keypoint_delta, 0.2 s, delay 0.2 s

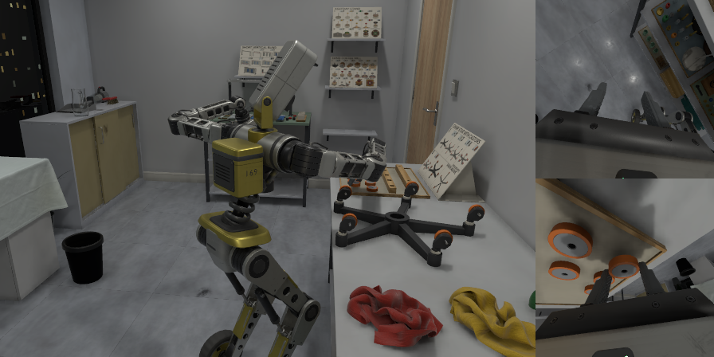R 394 586 1769, -30 87 39, -79 1 -62, 49. L -75 453 1967, 30 93 22, 60 0 -80, 62. Base. Camera 634, 0 31 95, 100 0 0

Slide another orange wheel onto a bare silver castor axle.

R501398461500498498523508502 L500500500 B500500500
